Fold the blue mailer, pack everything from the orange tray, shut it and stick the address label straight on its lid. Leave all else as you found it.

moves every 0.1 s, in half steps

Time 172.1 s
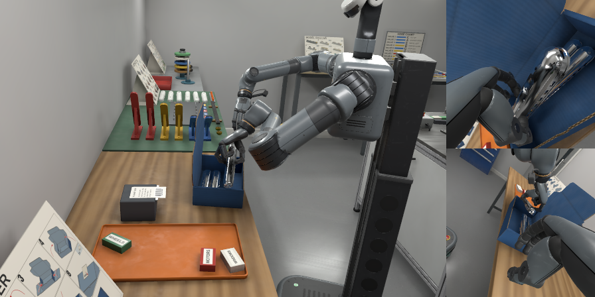C522 R530637651497599487476486404034t517521624i526572625m506572624r485572621e616566699 L512646573505593463600497506017t517478608i526432609m506455563r486457556e534599502

L504498526e476472530
L502498504502498498500e494492506
L502498496
hold
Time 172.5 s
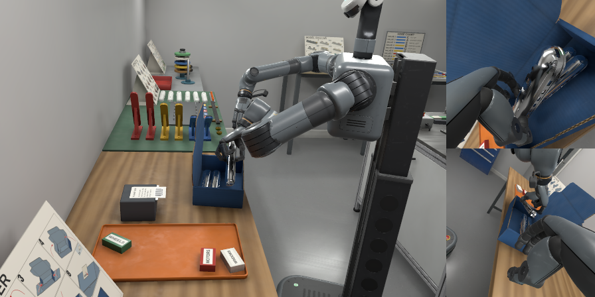C522 R530637651497599486476486404034t517521624i526572625m506572624r485572621e616566699 L512645577506593463600497509017t517478608i526432609m506455563r486457556e531595506

hold
L500518502
L500548502500500498500
L500570500500500496500
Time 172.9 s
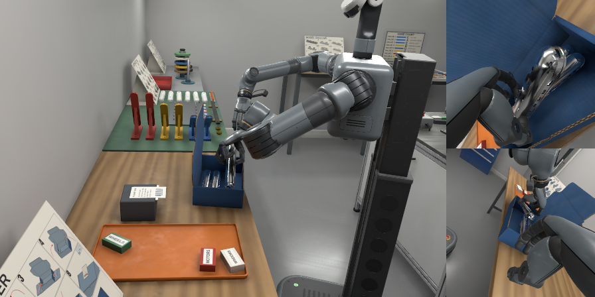C522 R530637651497599486476486404034t517521624i526572625m506572624r485572621e616566699 L512650577507593463600495509017t517478608i526432609m506455563r486457556e532597506

L498574500502500496500
L500572502
L500564502500502498500e509514507
L504554500e507510508
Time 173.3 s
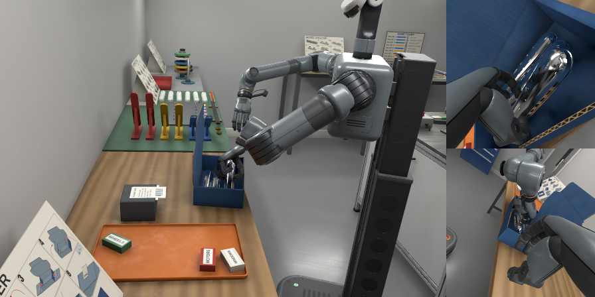C522 R530637651497599486476486404034t517521624i526572625m506572624r485572621e616566699 L512664577510592463599493508017t517478608i526432609m506455563r486457556e534601508

L502538500e506510506
L502524500e504508502
L504524498e502508502
Le502506500
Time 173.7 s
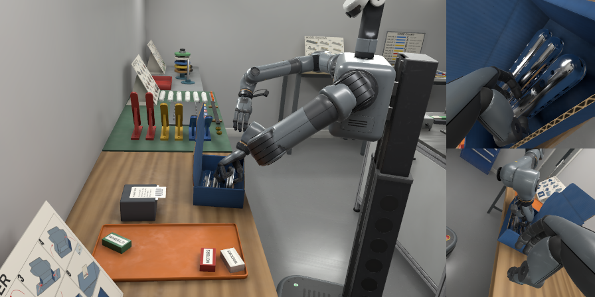C522 R531636650496599486477486404034t517521624i526572625m506572624r485572621e616567698 L512669577507593464600495508017t517478609i526434608m506455563r486457556e535602509

hold
hold
L502502500500500498500
L500504498t501495498i500506498
